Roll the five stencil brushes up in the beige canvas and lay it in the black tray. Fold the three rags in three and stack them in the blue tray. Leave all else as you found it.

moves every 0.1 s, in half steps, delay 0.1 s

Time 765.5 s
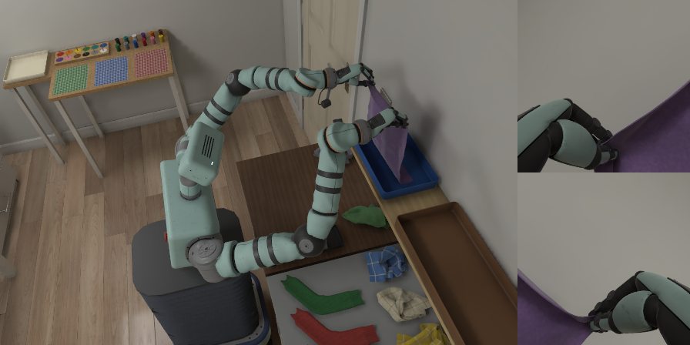C550 R578710457574562525561422514000t513537605i519542606m503540606e512758399 L567713506577563509439578486000t512465605i518460605m503462605e462731541

R475520494499500510500 L473522494499500510500
R475520494499500510500 L475520494499500508500
R477520495497500510500 L477520495499500508500
R479518495497500510500 L479520495497500510500
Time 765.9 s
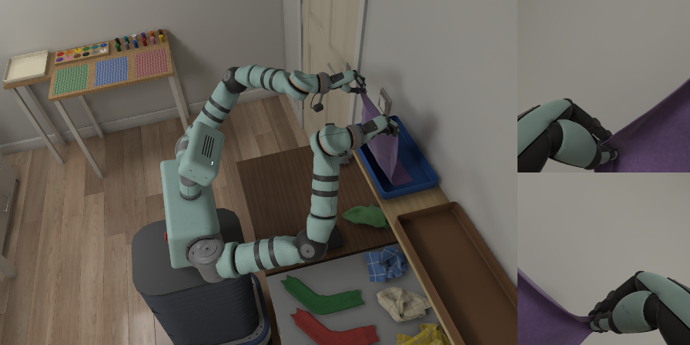C550 R572716455568569524567428515000t513537605i519542606m503540606e512761396 L560719505572569508433572485000t512465604i518460605m503462605e459730545

R480518495499500510500 L482518495497500510500
R484516498499500508500 L484516498499500510500
R490510499 L488510498
hold
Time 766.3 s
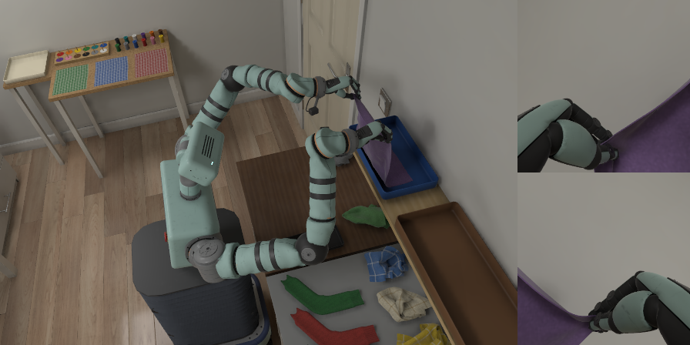C550 R569720454564573523571432516000t513537605i519542606m503540606e513762395 L557724504568573506428568483000t512465604i518460605m503462605e458730546

R496498499500500502500
R496496499
hold
hold
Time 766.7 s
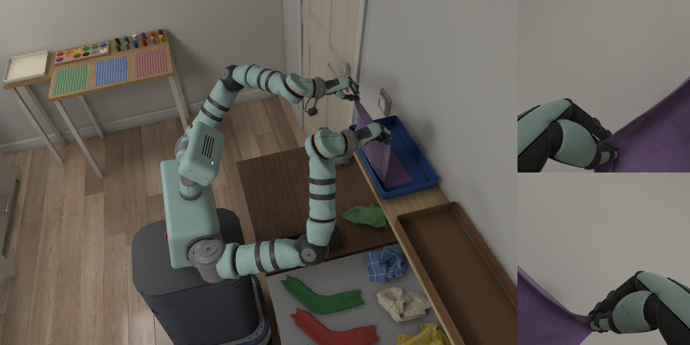C550 R568721454563574523572433516000t513537605i519542606m503540606e513762395 L557724504567574506428567483000t512465604i518460605m503462605e458730546

hold
L498496500
R498496500 L500496498
hold
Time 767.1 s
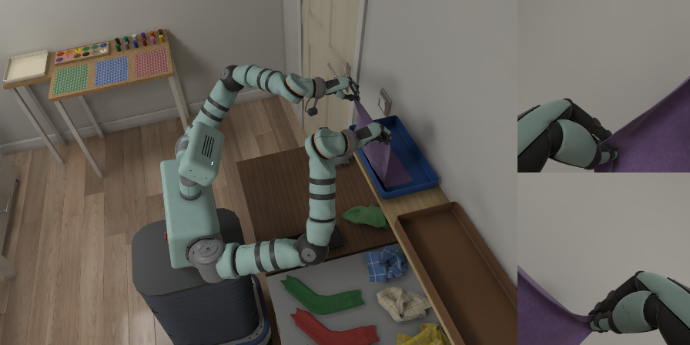C550 R568721454563574523572433516000t513537605i519542606m503540606e513762395 L557724504567574507428567483000t512465604i518460605m503462605e458730546

R498498500 L498496500
hold
hold
hold
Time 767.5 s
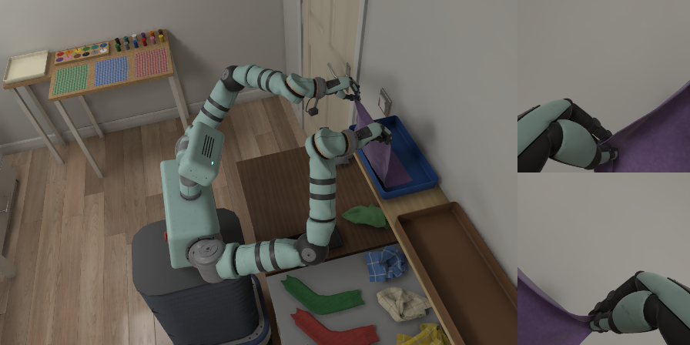C550 R569721454563574523572433516000t513537605i519542606m503540606e513762395 L557724504567574507428567483000t512465604i518460605m503462605e458730546

hold
hold
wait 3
R504504503500500502500 L504504503500500502500
R510510503 L510512503
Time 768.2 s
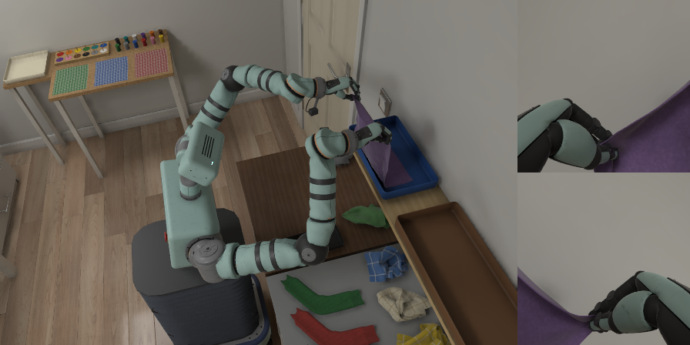C550 R569721454563574523572433516000t513537605i519542606m503540606e513762395 L557724504567574506428567483000t512465604i518460605m503462605e458730546

R516514504497500504500 L516514504499500504500
R518516505 L518514505
R518516505500500502500 L518516503498500502500
R518514505499500504500 L520516505497500504500e514508490
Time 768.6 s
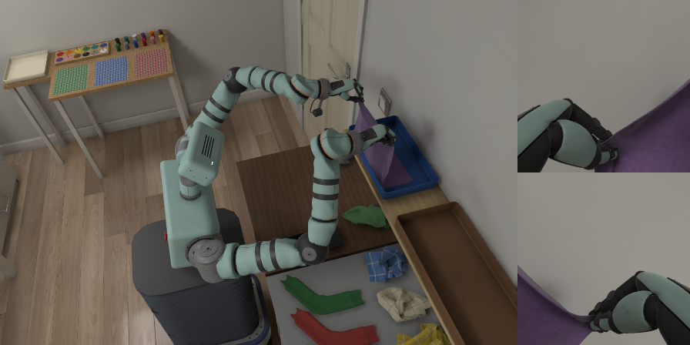C550 R572725455562576522574435517000t513537605i519542606m503540606e513763396 L561728505565575506426565483000t512465604i518460605m503462605e460732545

R519514507 L521516505499500504500
R521516505500500502500 L521516505
R525518506 L525518508
R529520506500500498500 L527518508
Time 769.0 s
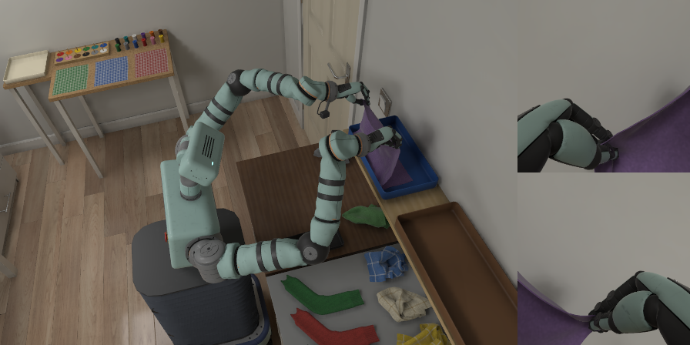C550 R578729457560577522575437517000t513537605i519542606m503540606e514766398 L567733506564577505425563483000t512465604i518460605m503462605e464734543

R533520509 L531520509500500498500
R535522509500500498500 L535522507501500496500
R535522509501500496500 L537522509
R535520509 L535522509
